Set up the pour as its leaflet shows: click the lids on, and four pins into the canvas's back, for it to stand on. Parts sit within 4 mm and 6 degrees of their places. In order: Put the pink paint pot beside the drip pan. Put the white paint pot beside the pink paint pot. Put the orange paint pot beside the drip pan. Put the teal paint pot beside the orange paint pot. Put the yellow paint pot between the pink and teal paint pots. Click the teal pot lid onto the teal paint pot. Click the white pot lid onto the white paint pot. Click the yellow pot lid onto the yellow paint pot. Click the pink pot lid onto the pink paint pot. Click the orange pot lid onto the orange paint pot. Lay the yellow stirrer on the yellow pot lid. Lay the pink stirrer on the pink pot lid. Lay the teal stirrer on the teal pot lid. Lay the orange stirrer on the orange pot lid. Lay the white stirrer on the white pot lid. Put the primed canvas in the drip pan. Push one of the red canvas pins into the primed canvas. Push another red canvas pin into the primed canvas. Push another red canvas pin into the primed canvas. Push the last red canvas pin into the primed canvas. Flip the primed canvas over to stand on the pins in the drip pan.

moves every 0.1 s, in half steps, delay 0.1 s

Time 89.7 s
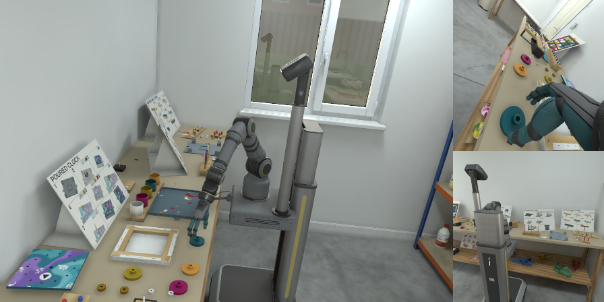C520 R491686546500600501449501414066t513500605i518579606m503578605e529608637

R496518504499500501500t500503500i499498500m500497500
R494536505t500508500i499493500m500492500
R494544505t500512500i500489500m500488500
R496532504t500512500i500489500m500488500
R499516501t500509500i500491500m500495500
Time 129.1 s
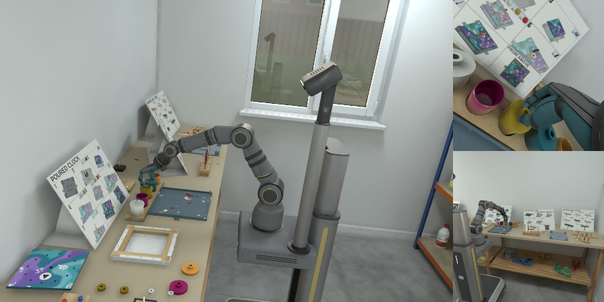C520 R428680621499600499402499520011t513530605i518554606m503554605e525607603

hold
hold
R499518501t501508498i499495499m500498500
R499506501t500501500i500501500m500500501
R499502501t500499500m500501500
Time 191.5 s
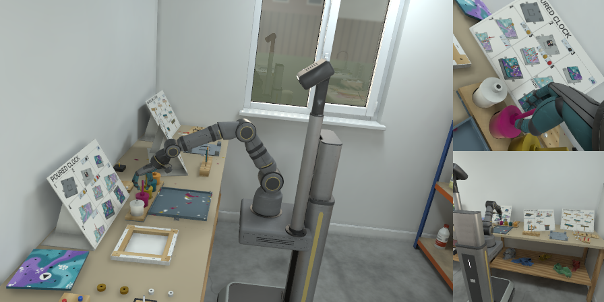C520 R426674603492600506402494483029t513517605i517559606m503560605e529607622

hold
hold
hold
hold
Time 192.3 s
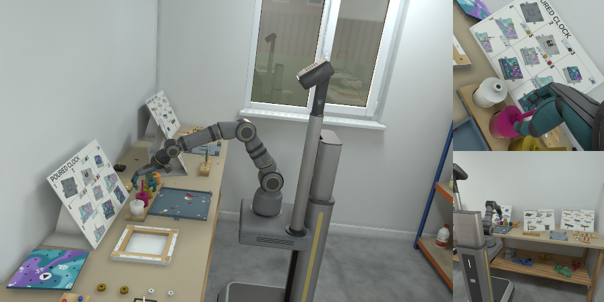C520 R426673603492600506402494483033t513516605i518562606m503562605e529607622

R500414500
R510404520500506500500
R531424556499512499500
R550460592499520499500
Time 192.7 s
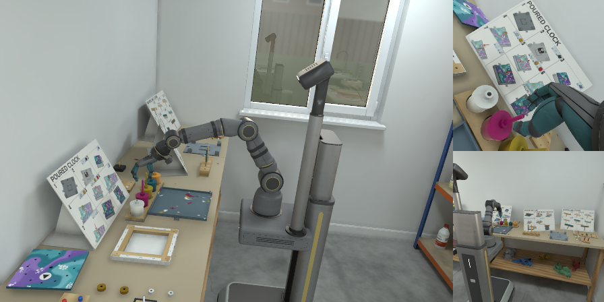C520 R427660604492600506401493485033t513516605i518562606m503562605e534604624

R562484611497524500500
R567496617497526500500
R568500619497526497500
R567500620497526497500
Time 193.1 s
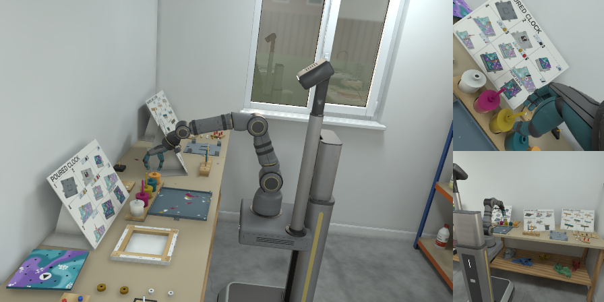C520 R438657623493600505400493499033t513516605i518562606m503562605e546599627

R567500620497526497500
R567498620497526497500
R567498620497526497500
R565500619497526497500
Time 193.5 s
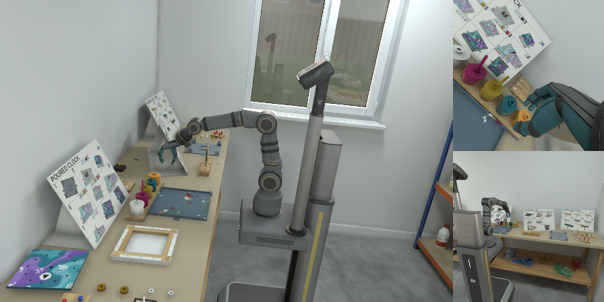C520 R450657644495600504401495515033t513516605i518562606m503562605e555597628

R567500620497526497500
R567500620497526497500
R567500620499526499500
R565500619499526499500
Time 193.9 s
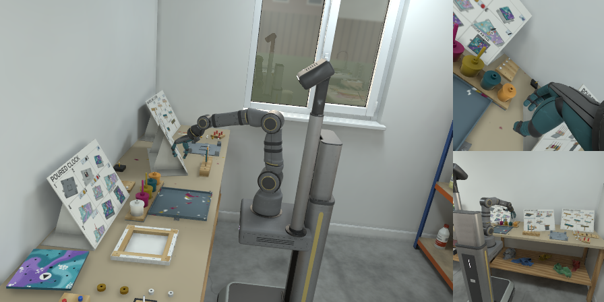C520 R460657663497600503404496529033t513516605i518562606m503562605e559597628

R565500619499526499500
R565500619497526497500
R567500620497526497500
R567500620497526497500
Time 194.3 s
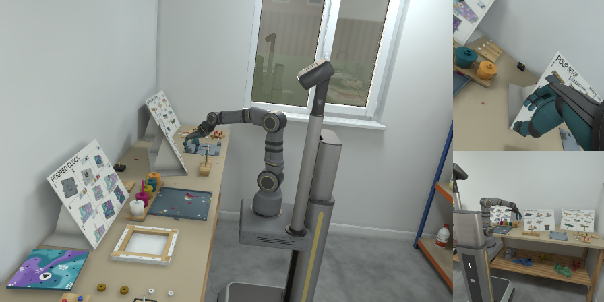C520 R472657684498600502410497543033t513516605i518562606m503562605e561597630

R568500619499526499500
R564500614500524497500
R560500607500524497500
R547508586499518499500
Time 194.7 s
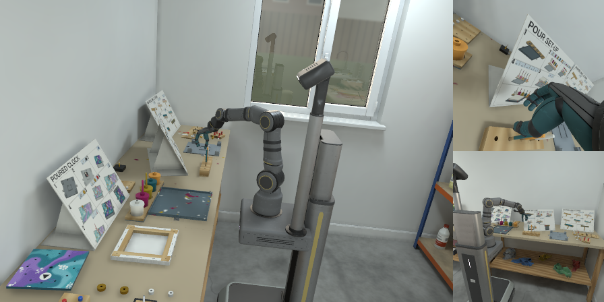C520 R485657707499600501419499558033t513516605i518562606m503562605e556597635

R529518554499512499500
R514520525
R504514507
R500506503
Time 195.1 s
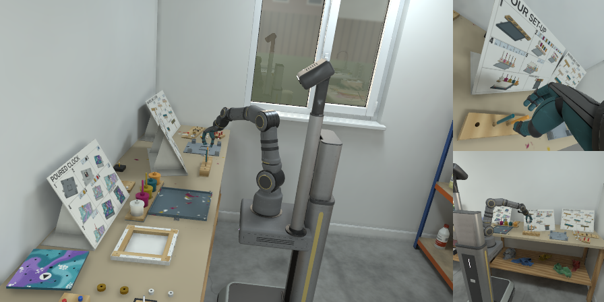C520 R490659716500600500423500564033t513516605i518562606m503562605e554598637

hold
hold
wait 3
R499500499
R497500497
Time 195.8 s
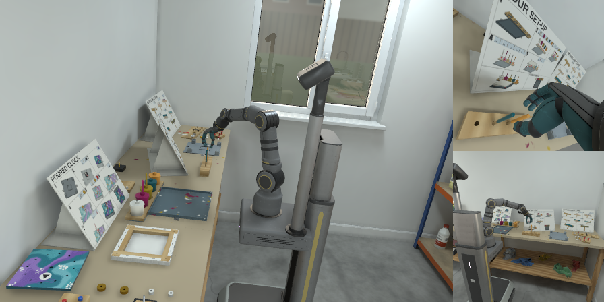C520 R491660717500600500423500564033t513516605i518562606m503562605e554598638

hold
hold
hold
R493522493t500504500i500496500m500497500
R488544487i500497500m500499500
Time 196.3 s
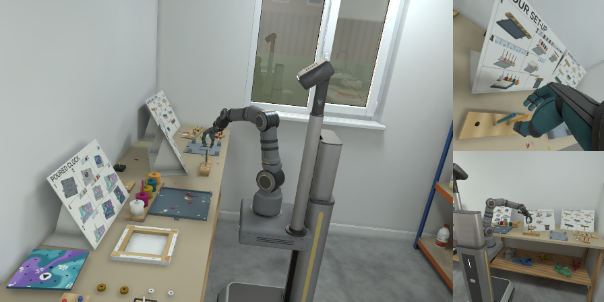C520 R490660716500600500423500564033t513516605i518562606m503562605e554598637

R488562487t500506499i500496499m500499500
R495562494t500501500
R499552499t500504499i500496499m500498500
R500538500t499500500i500500501
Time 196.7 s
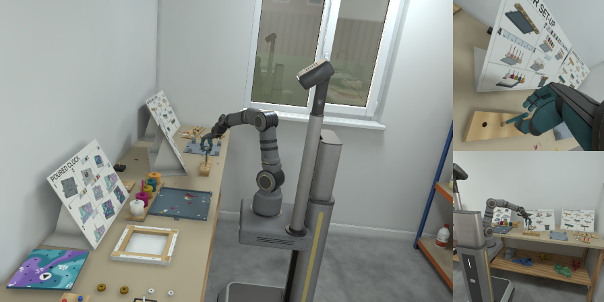C520 R489670715500600500423500564025t513521604i517557605m503561605e552599638

R497522500t500502500i500500501m500499500
Rt500503500i500499500m500499500
Rt500499500i500501500m500499500
Ri500501500
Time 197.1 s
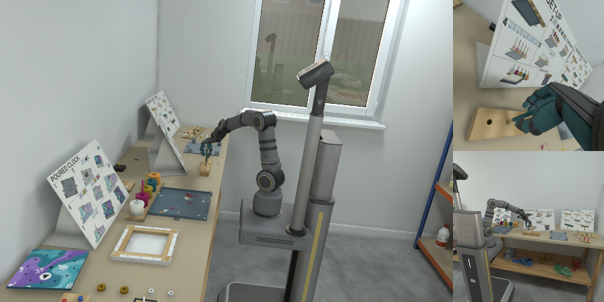C520 R489674714500600500423500564022t513523604i517557606m503559605e551599639

R500500500
hold
hold
Rt500504500i500494500m500495500
hold
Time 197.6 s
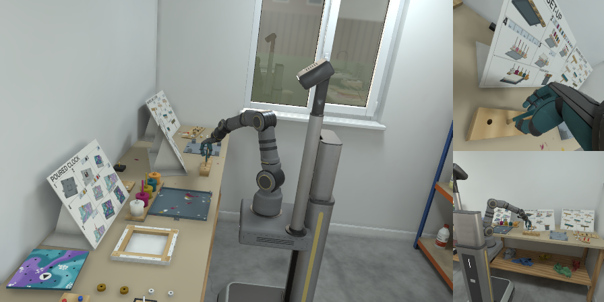C520 R489674714500600500423500564023t512522604i517557606m503557605e551599639

Ri500494500m500495500
Rt500503500i500494500m500495500
Rt500503500i500494500m500495500
Rt500503500i500494499m500495500
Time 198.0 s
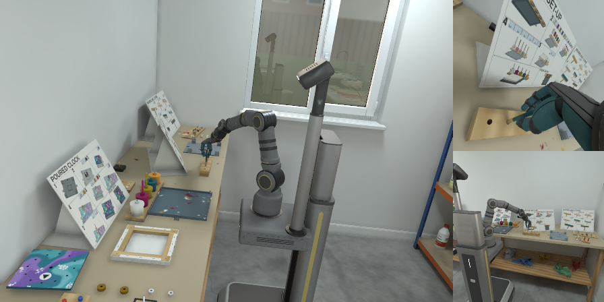C520 R489674714500600500423500564011t513526604i517549606m503551605e551599639

Rt500504500i500493499m500495500
Rt500504500m500495500
Rt500504500m500495500
Rt500504500i500498500m500495500
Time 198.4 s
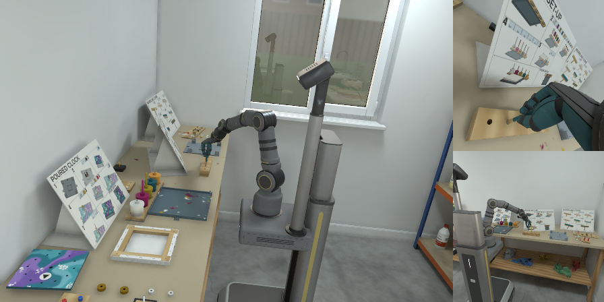C520 R489674714500600500423500564002t513530604i518543605m503545606e551599639

Rt500502499m500499499
Rt500503499i500498499
Rt500505498m501498498
Rt500505499i500497499m501497499
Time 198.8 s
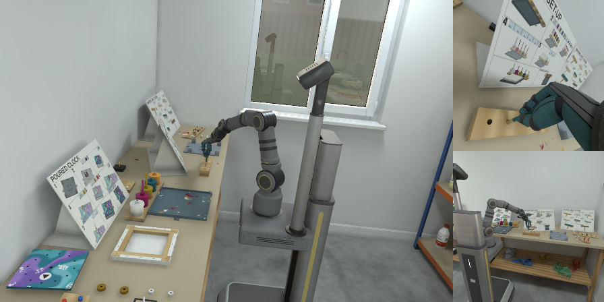C520 R489674714500600500423500564000t513531604i518541605m503545605e551599639

Ri500498500
Rm500496499
hold
hold
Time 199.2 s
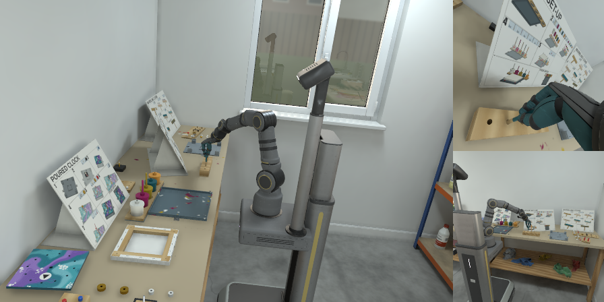C520 R489674714500600500423500564000t513531604i518541605m504545606e551599639

R500480500
R500458500
R499432501
R497416500
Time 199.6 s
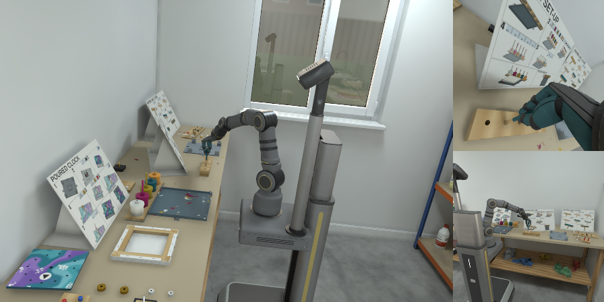C520 R489669714500600500423500564000t513531604i518540605m503544606e552599638

R499398501
R499384499
R491380490500498500500
R476386473500494500500
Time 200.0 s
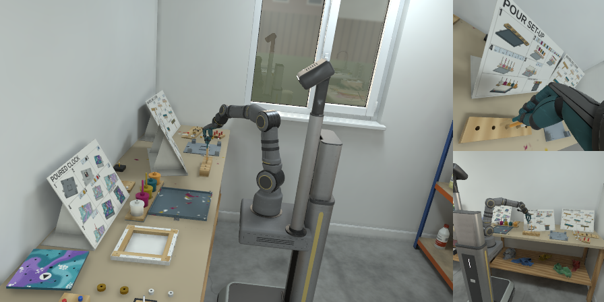C520 R489649714500600500423500564000t513531604i518540605m503544606e555598636

R453416448500488500500
R435450424500484500500
R422480409499480501500
R418492402499478501500
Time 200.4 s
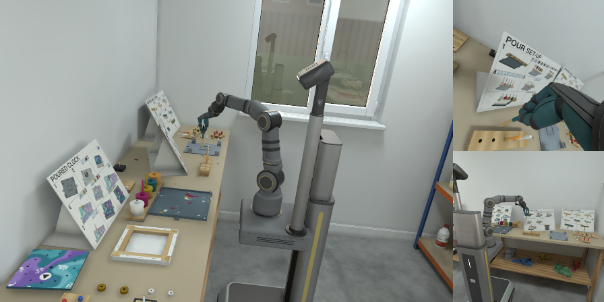C520 R481637705500600500419500558000t513531604i518540605m503544606e556597634

R418498402500476500500
R417500400500476500500
R416502403500478500500
R416500403499478501500
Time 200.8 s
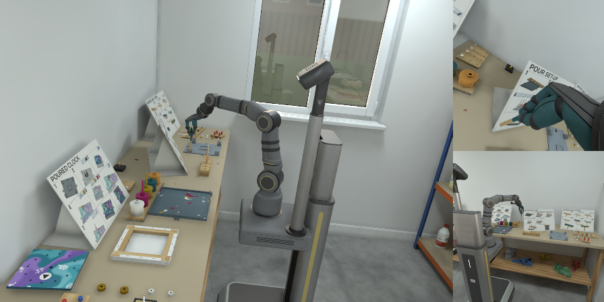C520 R466637687500600500411500546000t513531604i518540605m503544606e555597632

R416500403499478501500
R418500402500476500500
R418500402500476500500
R418500402500476500500t498504499i499500500
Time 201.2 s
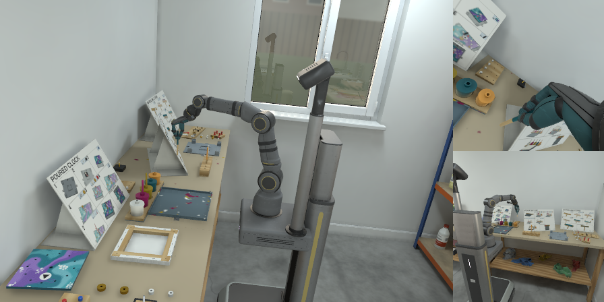C520 R452637669500600500406500533000t513531604i518540605m503544606e549598632

R418500402499478501500
R416504403499478501500
R419516406499478501500
R426534414500480500500
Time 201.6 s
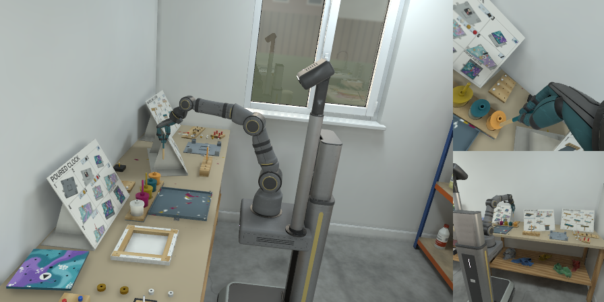C520 R437637652500600500402500520000t513531605i517541605m503545606e540601631

R444558434500484500500
R466574458
R484568482
R496550496500498503500
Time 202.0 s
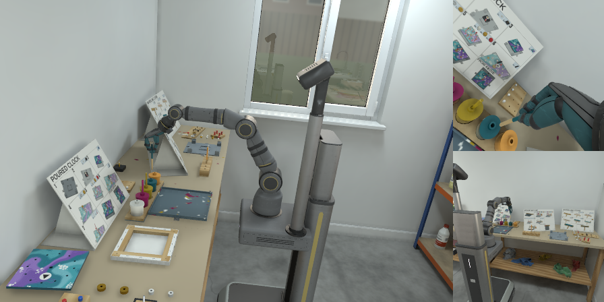C520 R428649640501600500401501511000t513531605i517541605m503545606e531606630

R500526500
hold
hold
hold
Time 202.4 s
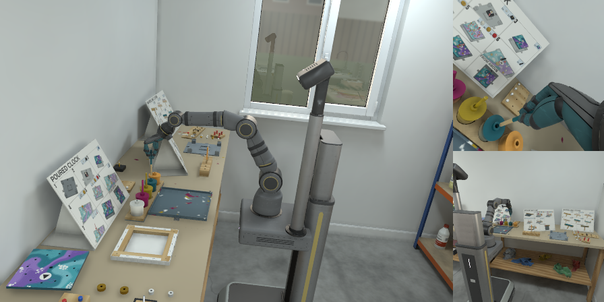C520 R428653640499600500401499511000t513531605i517541605m503545606e532605630

hold
hold
R500500503
hold
hold
R501500501
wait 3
R499510501
R497518500
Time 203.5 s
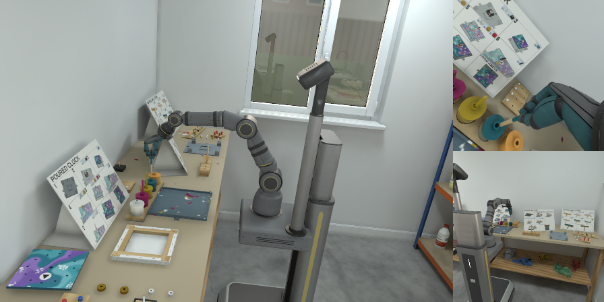C520 R428653640499600500401499511000t513531605i517541605m503545606e532605630

R497520500
R499514499
R500508500
hold
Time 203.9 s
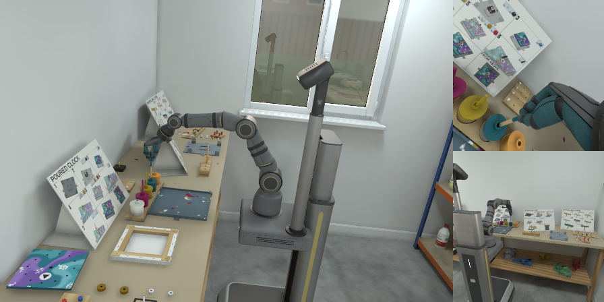C520 R428656640500600500401500511000t513531605i517541605m503545606e532605630

hold
hold
R500504500
R499512499
R499520499
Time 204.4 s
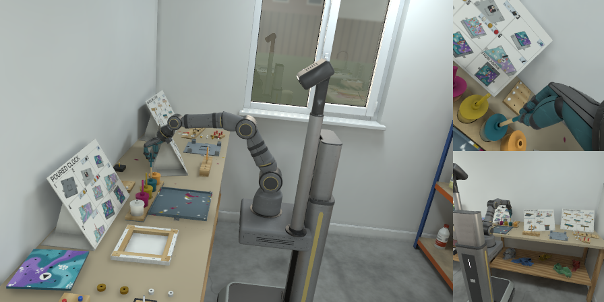C520 R428656640500600500401500511000t513531605i517541605m503545606e532605630

R500528500
R500536500
R501546499
R503554497
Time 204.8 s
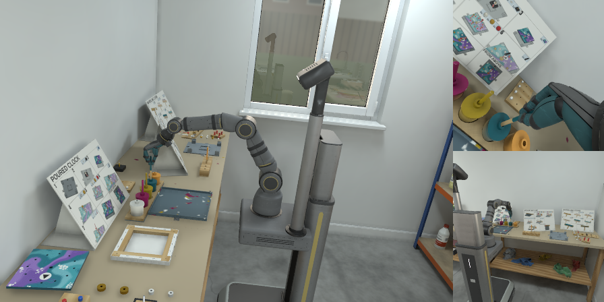C520 R428662640500600500401500511000t512531605i517541605m503545606e531606630

R503558497
R503552497
R501542499
R501524499
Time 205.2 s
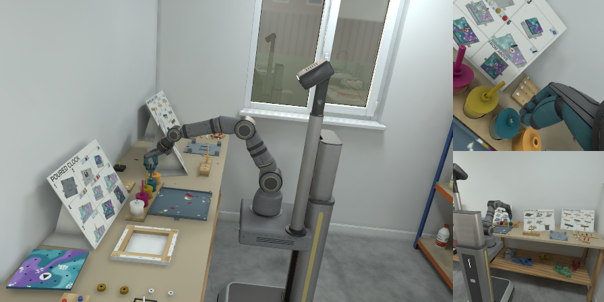C520 R428671639500600500401500511000t512531605i517541605m503545606e530606629

R500512500
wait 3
Rt500502499m500498499
Rt500501500m500500501
Rt500499500i500501500m500501500
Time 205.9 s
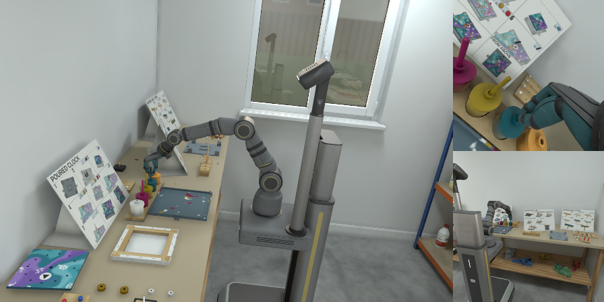C520 R428674639499600500401499511000t512531605i517541605m503545606e530607629

Rt500498500i500502501m500502500
Rt500498500i500504501m500502499
Rt500497500i500505501m500503500
Rt500492500i500514501m500509500
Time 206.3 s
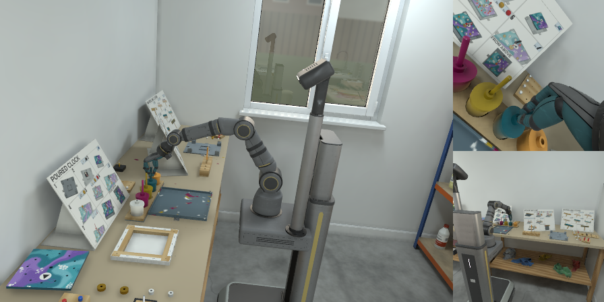C520 R428674639500600500401500511002t512529605i517541605m503547606e530607629

Rt500487500i500518501m500513500
Rt500488500i501518499m500513499
Rt500493500
R500498500t500498500
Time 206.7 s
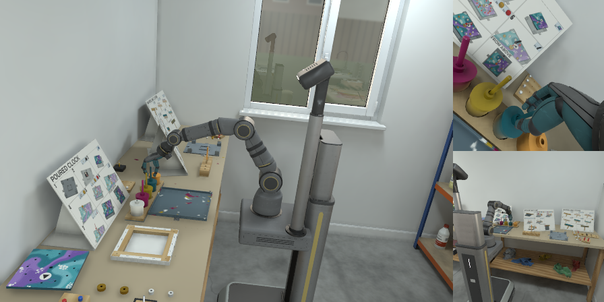C520 R428674639500600500401500511026t512518605i517556606m503558606e530607629

hold
hold
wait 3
R501492501
R501480501
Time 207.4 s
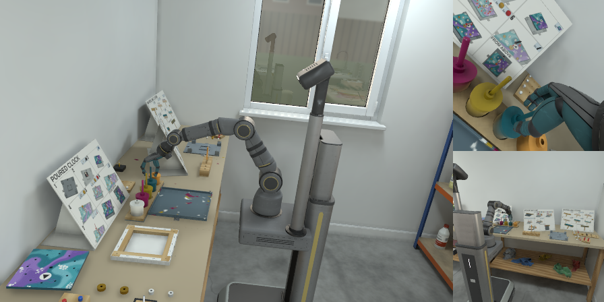C520 R428674639500600500401500511033t512516605i518562605m503562605e530607629

R500450503
R499414501
R514404519500504500500
R543426548499510499500
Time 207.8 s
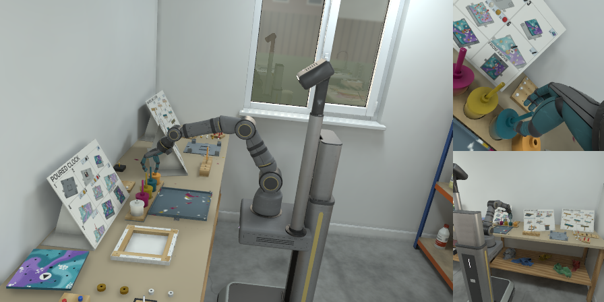C520 R428664639499600500401499511033t512516605i518562605m503562605e532605629

R571460579499516499500
R585484596499520499500
R590496602500522500500
R590500604500522500500
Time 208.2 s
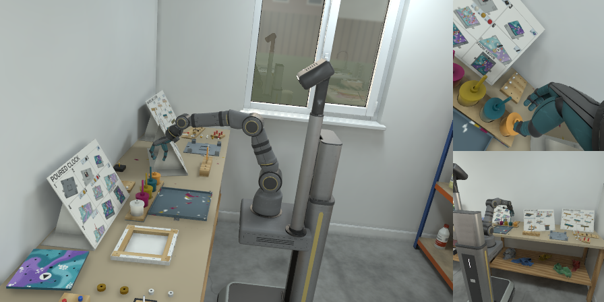C520 R440656652500600499402500520033t512516605i518562605m503563605e543600631

R587500607501522499500
R584500607500522497500
R583500608500522497500
R581500610499522499500
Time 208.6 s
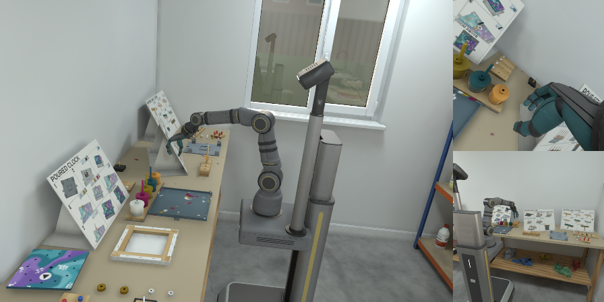C520 R455657671500600500406500533033t512516605i518562605m503563605e552598632

R579500612500520500500
R574500613500520500500
R573500615501522499500
R573500615500522497500
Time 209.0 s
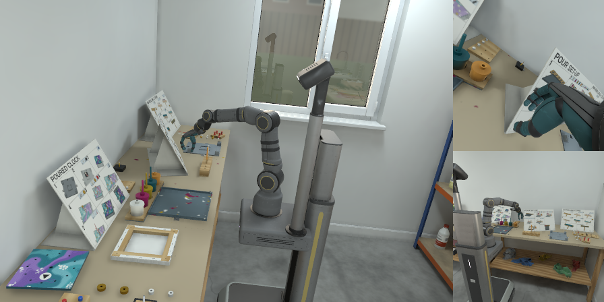C520 R469657691499600499411500545033t512516605i518562605m503563605e554598634

R571500616500522497500
R571500616500522500500
R569500613500520500500
R566502607500520500500
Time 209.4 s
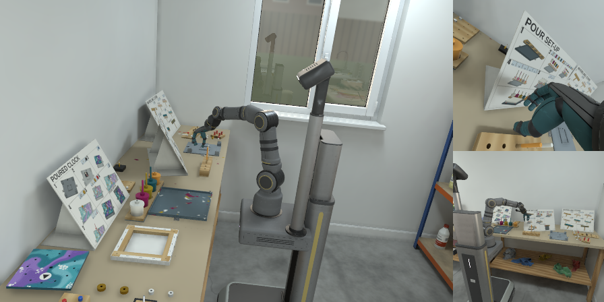C520 R482657711500600499418500557033t512516605i518562605m503563605e552599639

R552508585501516499500
R534518553
R516520524
hold
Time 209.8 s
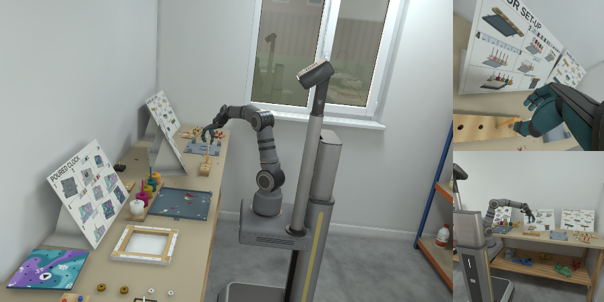C520 R490658725500600499423501563033t512516605i518562605m503563605e549601643

R499506501
hold
hold
hold
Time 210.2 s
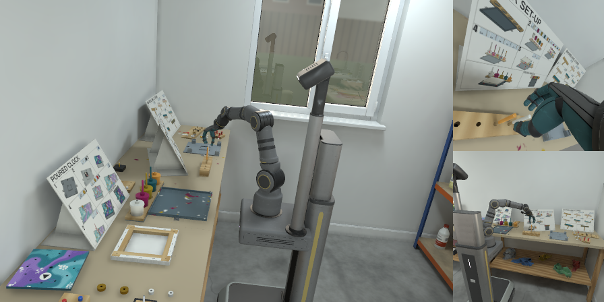C520 R491660726500600500423500564033t512516605i518562605m503563605e549601643

hold
hold
R499500499
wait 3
R495522497500502500500t500505500i500498500m500497500
R491544492i500496500m500495500
R491562492t500502499i500498500m500498500
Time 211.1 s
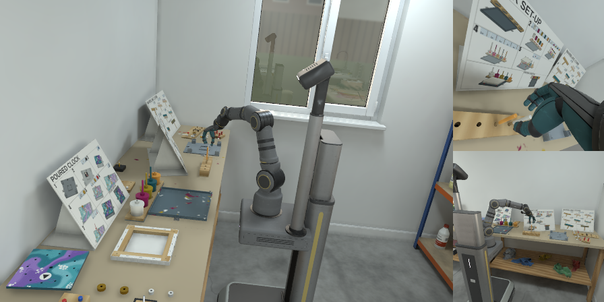C520 R491660726500600500423500564032t512517605i518562605m503562605e549601643

R496562496t500506499i500498500m501499500
R499550499t500501500m500499500
R500538500t500502500m500499500
R499520501t500502500i500498500m500498500
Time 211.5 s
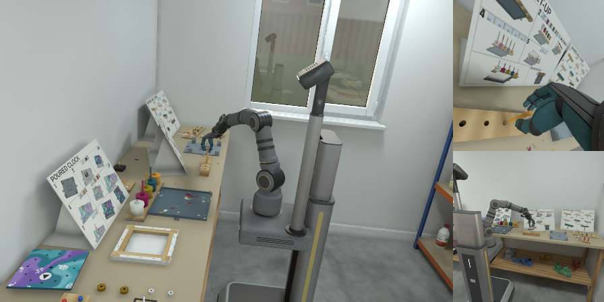C520 R490671724500600500423501564024t513522604i518559605m503559605e547601644

R500510500t500499500i500499500m500499500
hold
hold
hold
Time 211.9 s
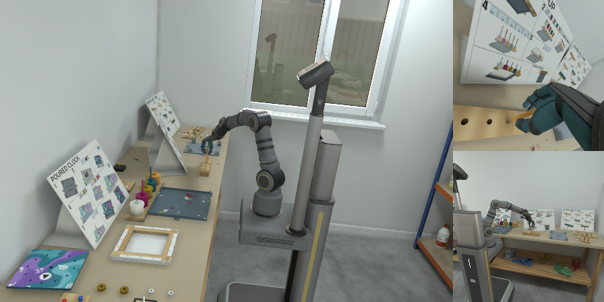C520 R490674724500600500423500564023t512521604i518557605m503558605e547602645

R499500501t500504500i500496500m500495500
hold
Rt500504500i500496500m500495500
Rt500504500i500496500m500495500
Rt500504500i500496500m500495500
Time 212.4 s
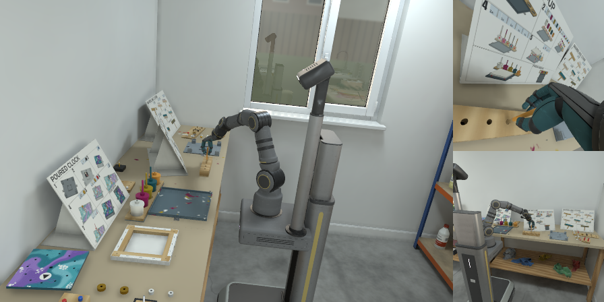C520 R489674725500600500423500564015t513525604i518553605m503553605e547602645

Rt500504500i500496500m500495500
Rt500504500i500496500m500495500
Rt500504500i500496500m500495500
Rt500504500i500496500m500495500
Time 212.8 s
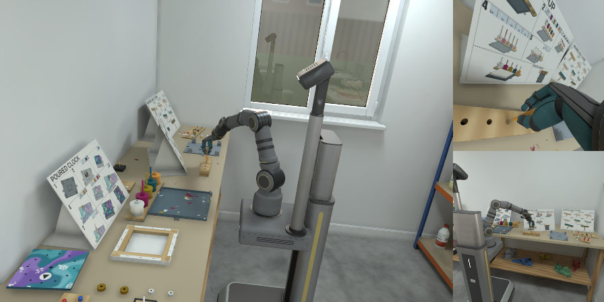C520 R489674725500600500423500564005t513530604i518549605m503547605e547602645

Rt500505500i500495500m500496500
Rt500499500i500495500m500500499
Rt500502499i500498500m500498499
Rt500505498i500499499m500497499
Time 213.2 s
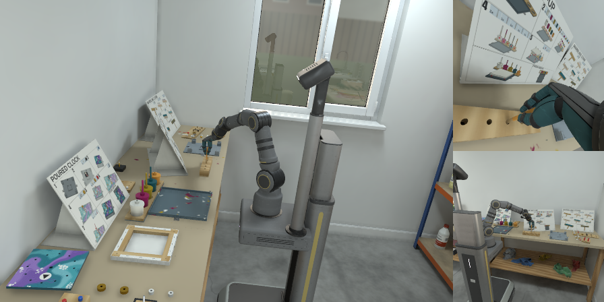C520 R489674725500600500423500564001t513531605i518545606m503545606e547602645

hold
Rt500506499i500499499
hold
Ri500497499
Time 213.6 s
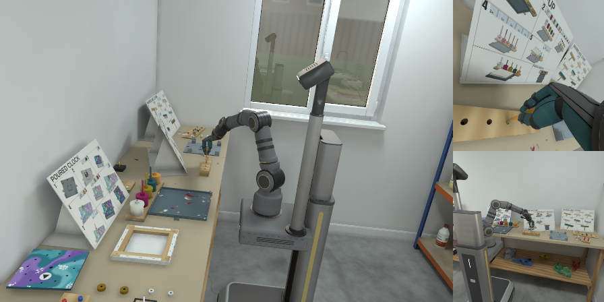C520 R489674725500600500423500564000t513532604i518546605m503544606e547602645

hold
hold
R500478500
R500456500
